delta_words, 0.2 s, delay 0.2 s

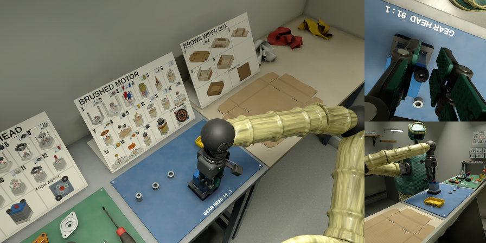R 94 778 451, 0 100 0, -71 0 -70, 24. Camera 890, 1 74 67, 100 -1 0

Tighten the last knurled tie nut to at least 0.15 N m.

R near 1 close 11
